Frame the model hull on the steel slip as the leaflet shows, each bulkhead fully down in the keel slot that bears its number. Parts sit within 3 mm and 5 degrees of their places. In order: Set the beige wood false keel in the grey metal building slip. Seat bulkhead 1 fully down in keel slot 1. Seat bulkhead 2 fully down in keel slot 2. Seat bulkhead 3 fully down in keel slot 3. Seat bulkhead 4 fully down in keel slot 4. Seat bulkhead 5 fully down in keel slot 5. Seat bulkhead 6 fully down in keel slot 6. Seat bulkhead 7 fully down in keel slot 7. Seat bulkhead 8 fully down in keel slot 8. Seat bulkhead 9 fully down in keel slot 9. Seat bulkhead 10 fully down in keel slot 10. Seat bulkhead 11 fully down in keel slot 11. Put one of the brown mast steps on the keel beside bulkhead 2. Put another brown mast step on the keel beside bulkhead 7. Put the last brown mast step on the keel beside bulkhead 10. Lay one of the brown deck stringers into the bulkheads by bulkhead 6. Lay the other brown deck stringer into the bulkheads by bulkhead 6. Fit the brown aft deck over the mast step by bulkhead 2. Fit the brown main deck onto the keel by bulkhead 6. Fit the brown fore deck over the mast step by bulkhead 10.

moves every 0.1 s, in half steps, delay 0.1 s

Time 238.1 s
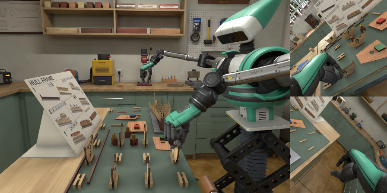C512 R500544603501600500402501479005t515533624i516561625m506543574r490540566l478539560e606509611 L525571396501600501600499505000t515463625i516445626m506456574r490460566l479461559e623499359

L500492500t501494498i501506498m500500499
L501482502500502500500t501490496i502511495m500500497r500500497l500500498
L501470504t501486495i502513494l501500497
L499458520500508500500t501487495m500500497r500500497
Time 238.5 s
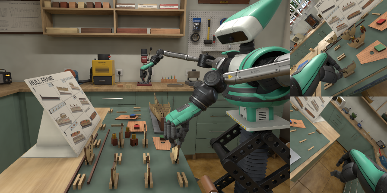C512 R500544603501600500402501479005t515533624i516561625m506543574r490540566l478539560e606509611 L525569396501600501600499504000t515462625i517446626m506456573r490460565l479461559e623498359

L499454540500514500500m500500497r500500497l501499498
L496456564500524500500m500500497r500500497l500500498
L493460585500532500500m500500497r500500497l500500498
L492466601501538502500
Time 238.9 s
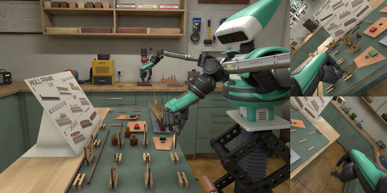C512 R500544603500600500402500479005t515533624i516561625m506543574r490540566l478539560e606509611 L525561403500600500600500495000t515461624i516447625m506456569r490460561l479460555e622499359

L493468605501540502500m500500497r500499497l500499498
L493468605501540502500
L493468605503540501500m500500497l500499498
L493468605503540501500r499499498l500499498
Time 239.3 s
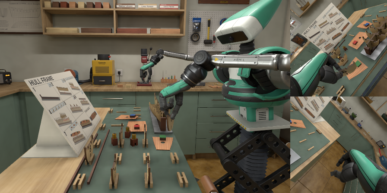C512 R500544603501600500402501479005t515533624i516561625m506543574r490540566l478539560e606509611 L523554424499600500595501469000t515461624i516447625m506456566r490459558l479460553e609509357

L493468605503540501500e389578526
L490468604501540502500m500499498r500499499l500499499e385566541
L491470606501540502500e387556551
L493474605503538501500
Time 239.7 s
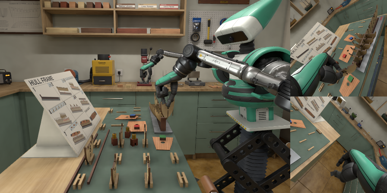C512 R500544603501600500402501479005t515533624i516561625m506543574r490540566l478539560e606509611 L521547444499600502583502444000t515461624i516447625m506456563r490458556l478458551e587524361

L493480605503538501500
L491484603503540501500
L491492603501540502500
L491498603504540502500
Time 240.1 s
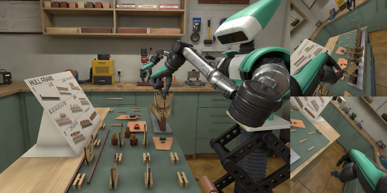C512 R500544603501600500402501479005t515533624i516561625m506543574r490540566l478539560e606509611 L520543465500600504565503424000t515461624i516447625m507455562r490458556l478458551e566532375

L491500603504538502500
L491500603503538501500
L491500603503538501500
L490500602503538501500
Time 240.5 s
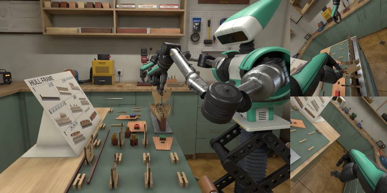C512 R500544603501600500402501479005t515533624i516561625m506543574r490540566l478539560e606509611 L518543488501600505539504408000t515461624i516447625m507455562r490458556l478458551e550535396

L492502598503538501500
L492506583503532501500e473492573
L495512562503524501500
L496512537503514501500
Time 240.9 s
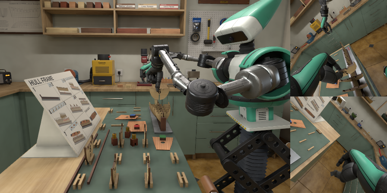C512 R500544603501600500402501479005t515533624i516561625m506543574r490540566l478539560e606509611 L516544507502600506515505401000t515461624i516447625m507455562r490458556l478458551e544534411

L499512516
L499508503
L499504498501500502500
hold
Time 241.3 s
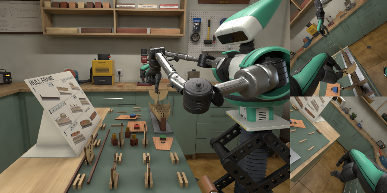C512 R500544603501600500402501479005t515533624i516561625m506543574r490540566l478539560e606509611 L516546510502600507511506401000t515461624i516447625m507455562r490458556l478458551e544535413

L500500500
hold
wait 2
L502502499497498499500
L503506501496496498500
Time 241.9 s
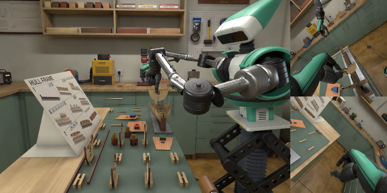C512 R500544603501600500402501479005t515533624i516561625m506543574r490540566l478539560e606509611 L516546510502600507510507401000t515461624i516447625m507455562r490458556l478458551e544535413

L503512501496496498500t503488496r499499500
L501518502496496498500
L500526500
L500532500
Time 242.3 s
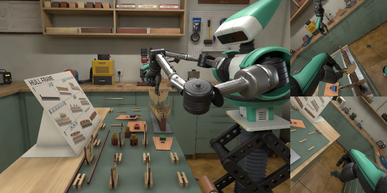C512 R500544603501600500402501479005t515533624i516561625m506543574r490540566l478539560e606509611 L516548510503600504513504401000t515461624i516447625m507455562r490457556l478458551e544535413

L501530497
L502524499
L500518500
L500516500
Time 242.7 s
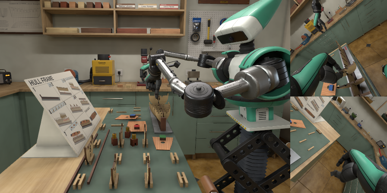C512 R500544603501600500402501479005t515533624i516561625m506543574r490540566l478539560e606509611 L516554510503600504513503401000t515461624i516447625m507455562r490457556l478458551e545538412

L499520498
L502526499
L500530500
L500530500
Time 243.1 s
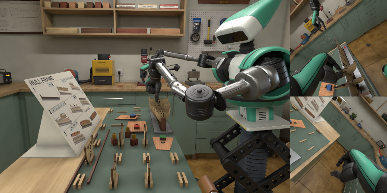C512 R500544603501600500402501479005t515533624i516561625m506543574r490540566l478539560e606509611 L516558510503600504513503401000t515461624i516447625m507455562r490457556l478458551e546540412

L500524500
L502516499
hold
hold
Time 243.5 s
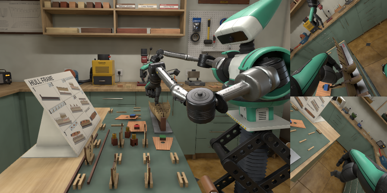C512 R500544603501600500402501479005t515533624i516561625m506543574r490540566l478539560e606509611 L516563510503600504513503401000t515461624i516447625m507455562r490457556l478458551e547542411

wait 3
Lt501494498i501506498
Lt500501500i500501500
Li500499500
Lt500501500i500499500
Lt501502500i500498500
Lt500503500i499497500
Lt500504500i499496500
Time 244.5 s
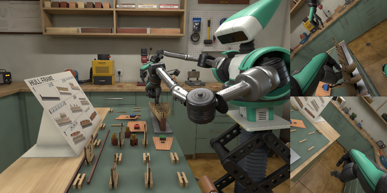C512 R500544603501600500402501479005t515533624i516561625m506543574r490540566l478539560e606509611 L516563510503600504513503401000t515464624i516444626m507455562r490457556l478458551e547543411

Lt500502500i500497500
Li500499500
hold
L500494500
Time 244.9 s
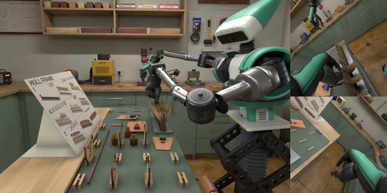C512 R500544603501600500402501479005t515533624i516561625m506543574r490540566l478539560e606509611 L516563510503600504513503401004t515467624i516441625m507455562r490457556l478458551e547543411

L500484500
L498472494500496500500
L492460481498492501500i500499500m500500502r500501504l500500502
L485458461498482501500i500498500m500501507l501502505
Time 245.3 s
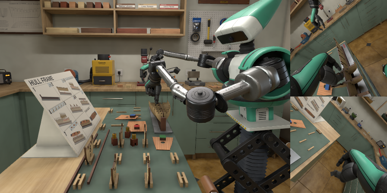C512 R500544603501600500402501479005t515533624i516561625m506543574r490540566l478539560e606509611 L516560509503600504515503401004t515467624i516441625m507455562r490457556l478458551e546542411

L478464444500474500500m500501505r501503504l501503504
L471476430500466500500m500501507r500501505l501502504
L468486422498462501500m500500505r500501505l500500503
L469494420498460501500t500501500m500500505r500499503l500500503e524488440
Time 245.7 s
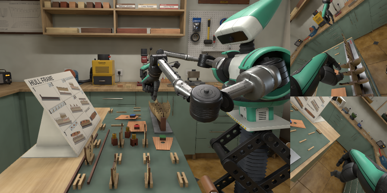C512 R500544603501600500402500479005t515533624i516561625m506543574r490540566l478539560e606509611 L511553498502600504533503406004t515467624i516439626m507457570r490460563l479461557e548539404

L469498420497462499500r500500502
L466502419499462498500
L466504419500462500500l501500501
L467508421498460501500
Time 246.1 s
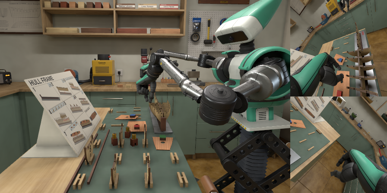C512 R500544603501600500402500479005t515533624i516561625m506543574r490540566l478539560e606509611 L503554480501600504560502420005t515468624i516439626m507456574r490460566l479461559e555537390

L467508421497460499500
L467510421497462499500
L466510419498462501500
L467510421498462501500
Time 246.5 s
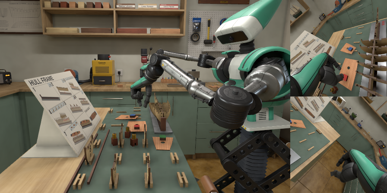C512 R500544603501600500402500479005t515533624i516561625m506543574r490540566l478539560e606509611 L498555466500600503577501436005t515468624i516439626m507456574r490460566l479461559e559536384

L467510421497462499500
L464510420497460499500
L464508420499460498500e520488476
L467510421499462498500
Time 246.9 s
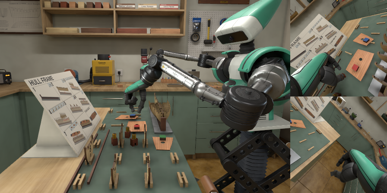C512 R500544603501600500402500479005t515533624i516561625m506543574r490540566l478539560e606509611 L490558448500600502593500463005t515468624i516439626m507456574r490460566l479461559e565535377

L467510421498462501500
L466510419498462501500
L466510419497460499500
L470512428499464498500
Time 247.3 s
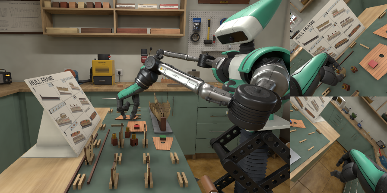C512 R500544603501600500402500479005t515533624i516561625m506543574r490540566l478539560e606509611 L483559434500600501599500485005t515468624i516439626m507456574r490460566l479461559e568534374

L475516442499472498500
L484518460498480501500
L491518477
L497512492498496501500
